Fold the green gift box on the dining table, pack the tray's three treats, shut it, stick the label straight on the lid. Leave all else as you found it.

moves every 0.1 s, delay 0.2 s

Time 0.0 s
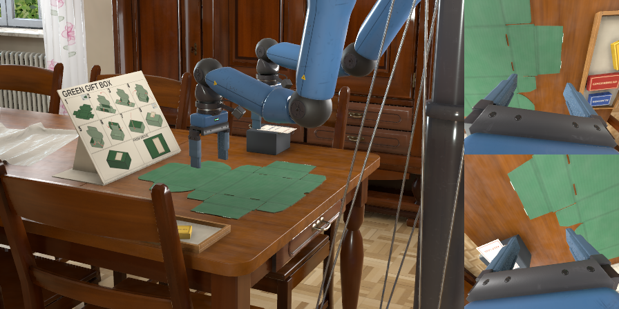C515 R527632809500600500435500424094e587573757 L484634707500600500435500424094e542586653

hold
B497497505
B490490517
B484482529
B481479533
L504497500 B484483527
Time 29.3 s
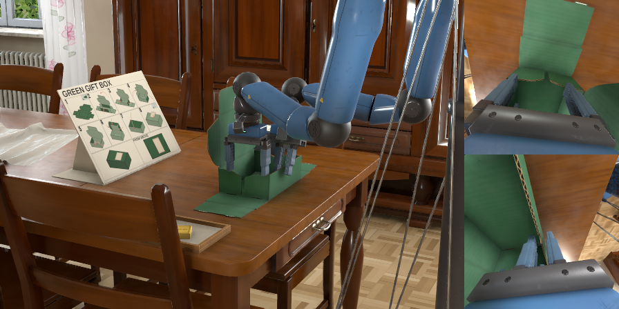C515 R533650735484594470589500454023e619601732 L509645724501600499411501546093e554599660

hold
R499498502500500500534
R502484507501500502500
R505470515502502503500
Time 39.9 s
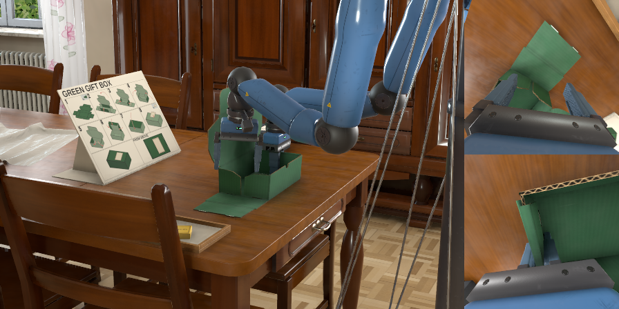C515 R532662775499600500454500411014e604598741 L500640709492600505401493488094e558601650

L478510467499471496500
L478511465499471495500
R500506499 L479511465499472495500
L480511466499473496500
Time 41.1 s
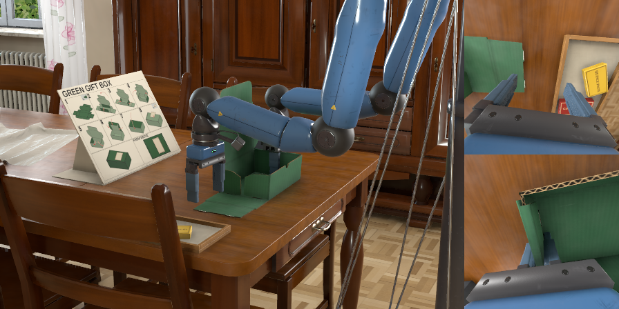C515 R532662775499600500454500411014e604598741 L482647680500600500443500418094e554601647

L497502502
hold
hold
hold
R500506499500500499490 L499500500500500500462
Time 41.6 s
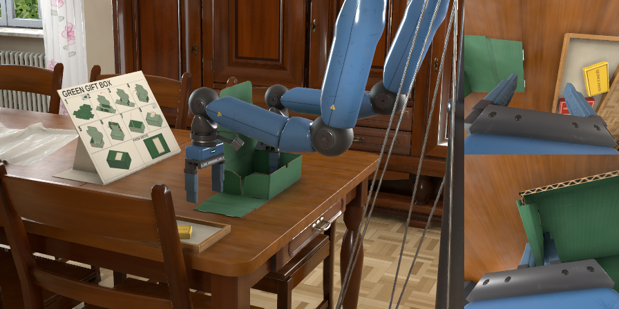C515 R532662775500600500454500411014e604597741 L482648681500600500442500418094e553600647

hold
hold
hold
hold
hold
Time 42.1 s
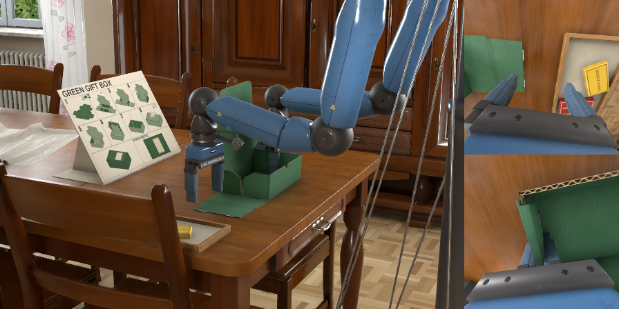C515 R532662775500600500454500411013e604597741 L482648681500600500442500418083e553601647

hold
hold
hold
hold
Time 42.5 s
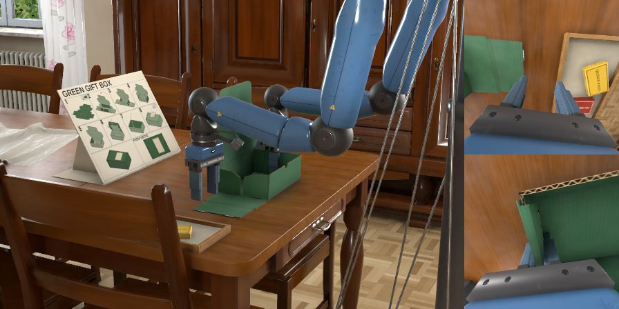C515 R532662775500600500454500411013e604597741 L482648680500600500442500418056e553601647

L500506501
L500518502
L500528502
L500531502
L500527502500501500500
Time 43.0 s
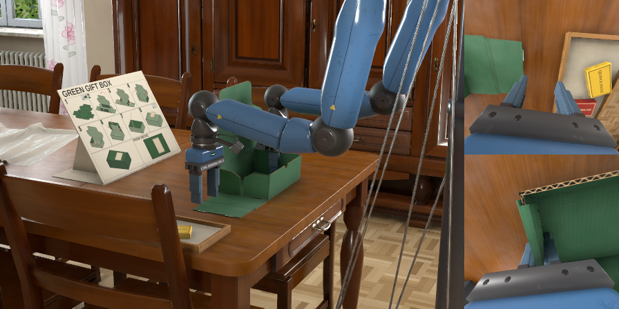C515 R532662775500600500454500411013e604597741 L482653681500600500442500418056e554601647

L500516502
L500507502500500500500
L501505502
L501504504
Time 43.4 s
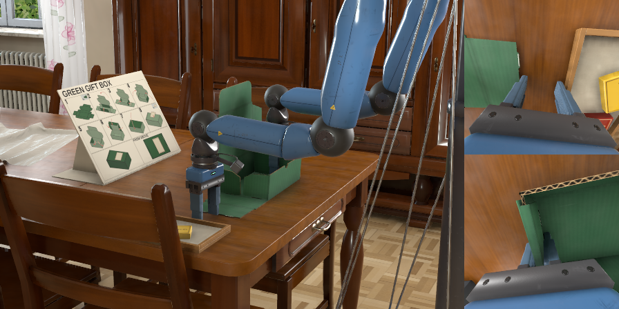C515 R532662775499600500454500411013e604597741 L482662682500600500442500419056e554601647

L502502506
L503501507502500503500
L502498505506500511500
L502495504511498515500
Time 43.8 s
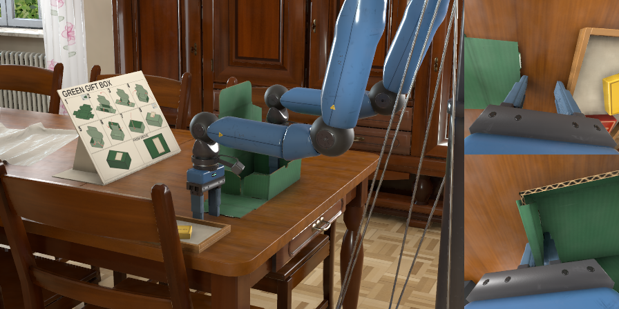C515 R532662775500600500454500411013e604597741 L483663683499600500442499419054e555601647

L504493504516492511500
L506493505521489503500
L506494506523492495500
L505493510522497489500
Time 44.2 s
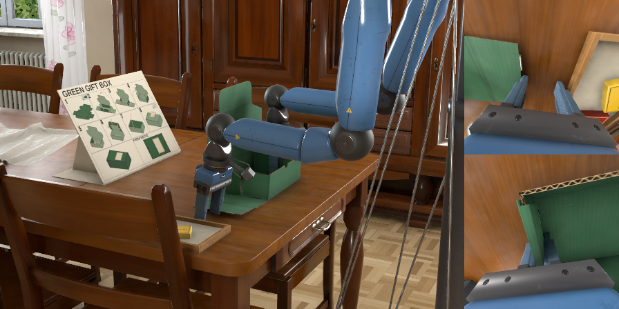C515 R532662775500600501454500411013e604597741 L484661683482597517449505414054e568602640

L506490515519503486500
L508486520517507483500
L511484523517509479500
L513481525514508478500
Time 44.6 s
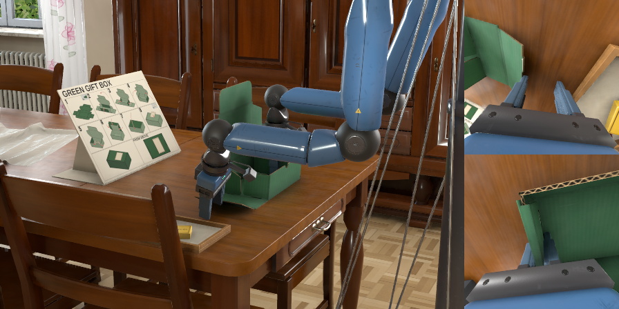C515 R532662775500600501454501411013e604597741 L486656687497589545455539420055e563602642

L514477526508506481500
L515478527503504486500
L516482529500501493500
L516487532499500498500
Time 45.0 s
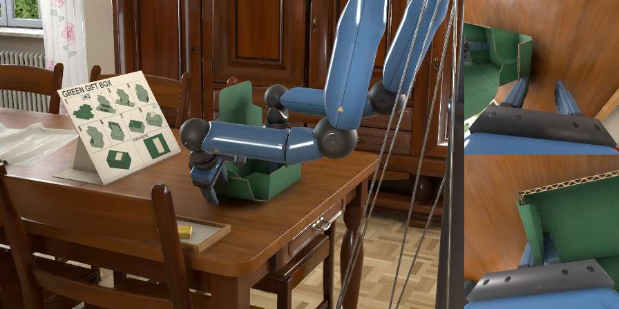C515 R532662775500600501454500411013e604597741 L492647698527577558463564432056e553601645

L517493534
L517497534
L516500533
L516505532
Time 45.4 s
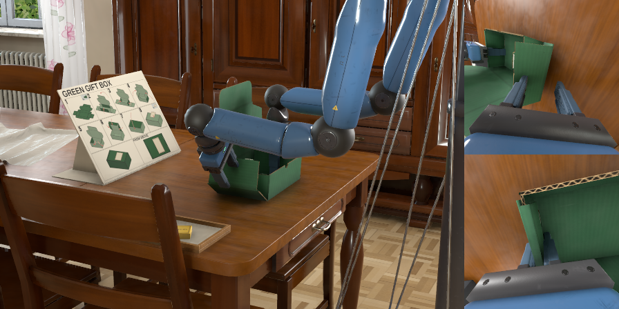C515 R532662775500600501454500411013e604597741 L499642712530577557465564432056e555601646

L517513533
L515517529496500502500
L509513516488501506500
L503509507481501510500
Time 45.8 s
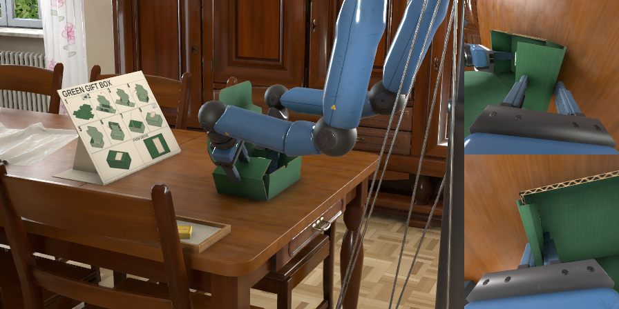C515 R532662775500600500454500411013e604597741 L507646726529577556465564431056e556601649

L501508503478500511500
L500508501477500512500
L499509500477500512500
L498510499479500511500
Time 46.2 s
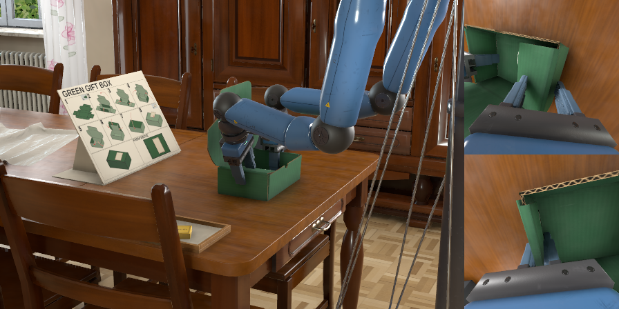C515 R532662775500600500454500411013e604597741 L508649729517593532457536417056e554600654

L496512496482500509500
L495514492487500506500
L495515491493500503500
L496515493498500501500
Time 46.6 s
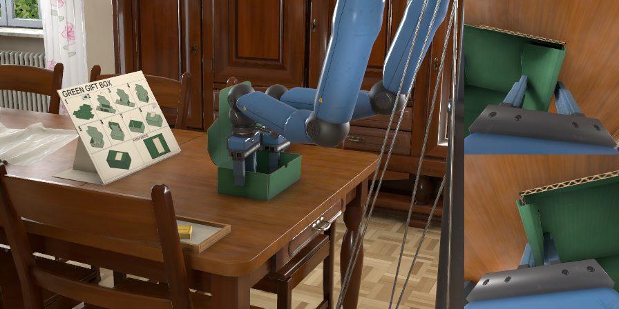C515 R532662775500600500454500411013e604597741 L508654727502600503454504411056e553598661

L498514496
L499511499
hold
hold
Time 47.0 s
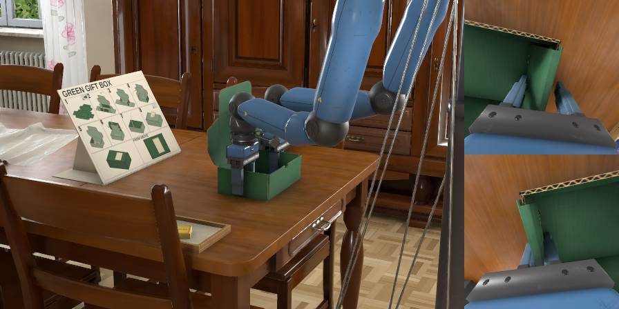C515 R532662775500600500454500411013e604597741 L506660725500600500454500411056e553598660

L499501500
hold
L500501500500500500460
L500501500500500500460
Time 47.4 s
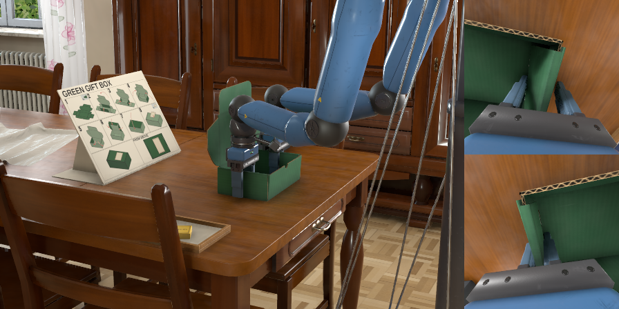C515 R532662775500600500454500411013e604597741 L506661725500600500454500411056e553599660

L500500500499500500460
L499500500499500500460
L498501498499500500465
hold
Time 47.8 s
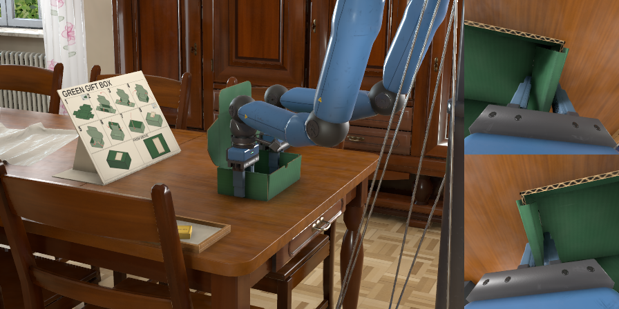C515 R531662774499600500454499411013e604597741 L507660726500600501454501411030e553598660

hold
hold
hold
L500502502500500500500
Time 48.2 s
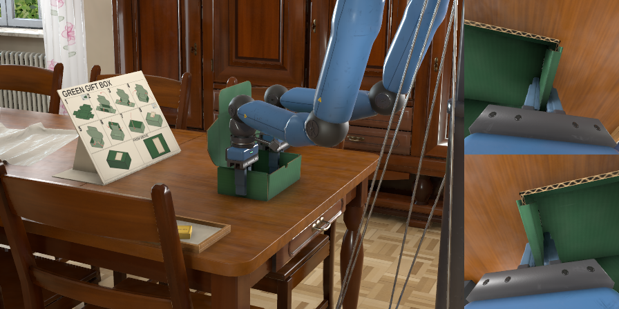C515 R532662775500600501454500411013e604597741 L506660724500600500454500411013e553598660

L500501502
hold
L500500502
L500499502
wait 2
L500502502500500500506
L500506502
L500510502
L501513502
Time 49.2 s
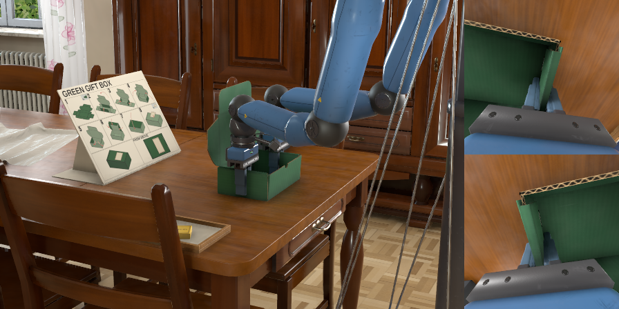C515 R532662775500600500454500411013e604597741 L506660724500600499454500411013e553598660

L501516501500500499506
L501518501
L501514501500500499506
hold
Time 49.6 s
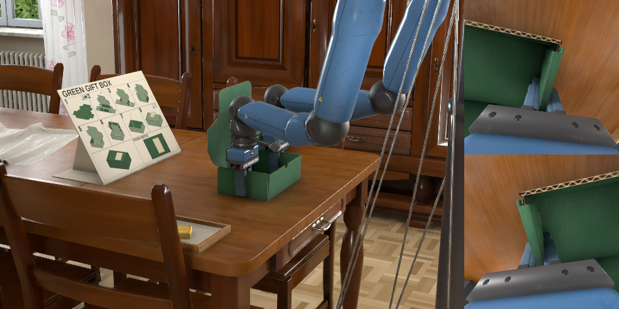C515 R532662775500600501454500411013e604597741 L506662725500600500454500411014e553598661

L501509501
L501506501
hold
hold
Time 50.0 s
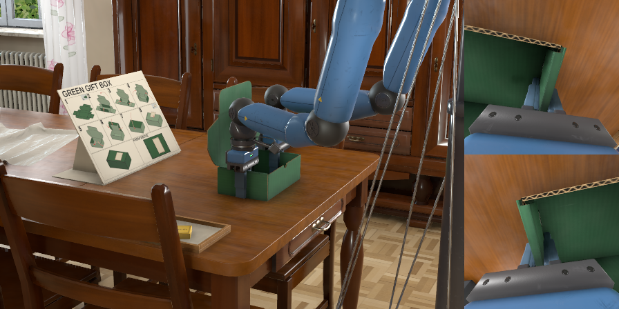C515 R532662775500600501454500411013e604597741 L506662725500600500454500411014e553598660

R501503499499500499511 L501502501500500500510
R501500499 L501500501
L501499501
hold
